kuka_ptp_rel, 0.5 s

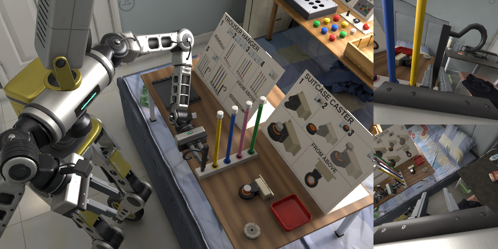R joints 85 70 -29 119 -78 103 23, 375 -278 760, 57 30 -77, 48 -88 1, 38. L joints 57 62 -117 111 -91 -48 -31, 416 150 391, 76 -64 -3, -64 -77 1, 15. Torso joints 397. Base. Camera 681 -559 1455, -27 59 -76, 91 42 0

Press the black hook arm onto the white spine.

L: PTP_REL {A1 0.16, A2 -0.56, A3 0.43, A4 -0.17, A5 0.77, A6 0.43, A7 -0.41}
L: GRIP(0.0)
